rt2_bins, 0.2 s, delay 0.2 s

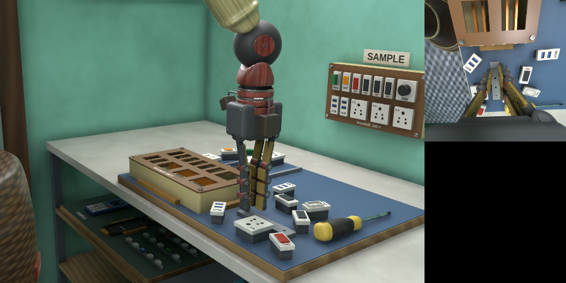R 580 -21 58, 0 0 -100, 92 38 0, 15. Camera 304 -818 380, 24 94 -25, 97 -24 2

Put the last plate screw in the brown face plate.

0 128 128 128 128 128 128 255
